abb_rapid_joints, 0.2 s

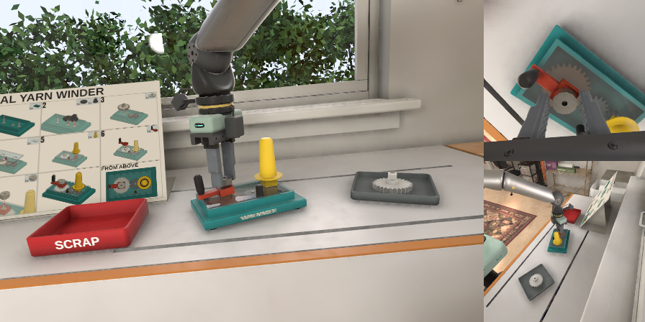R joints -55 39 -14 81 10 62 158, 453 430 73, -1 0 -100, 87 -49 0, 35. Torso joints 392. Camera -106 393 242, 97 0 -24, -2 -100 -9
MoveAbsJ [-55.2,38.8,-14.1,81.0,10.2,61.7,158.2], vmax, fine, tool0;
g_MoveTo 35.0;
Set_torso [392.3];

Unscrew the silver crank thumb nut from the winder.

MoveAbsJ [-55.2,38.8,-14.1,81.0,10.2,61.7,158.3], vmax, fine, tool0;
g_MoveTo 0.0;
